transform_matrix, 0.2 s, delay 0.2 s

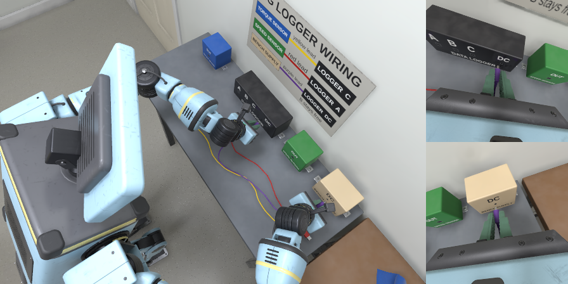R 671 -403 901, 72 -7 -69, -10 -99 0, 11. L 674 -47 900, 74 7 -66, 9 -100 0, 12. Base. Camera 277 -370 1836, 22 34 -91, 83 -55 0
right matrix: 0.682 -0.103 0.724 0.671 -0.072 -0.995 -0.074 -0.403 0.728 -0.001 -0.685 0.901; gripper: 0.011
left matrix: 0.663 0.088 0.744 0.674 0.055 -0.996 0.069 -0.047 0.747 -0.005 -0.665 0.900; gripper: 0.012
base: 0.000 0.000 0.000

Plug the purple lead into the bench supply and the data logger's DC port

right matrix: 0.679 -0.016 0.734 0.687 -0.014 -1.000 -0.009 -0.406 0.734 -0.004 -0.679 0.856; gripper: 0.000
left matrix: 0.663 -0.007 0.748 0.691 -0.002 -1.000 -0.008 -0.055 0.748 0.004 -0.663 0.854; gripper: 0.000
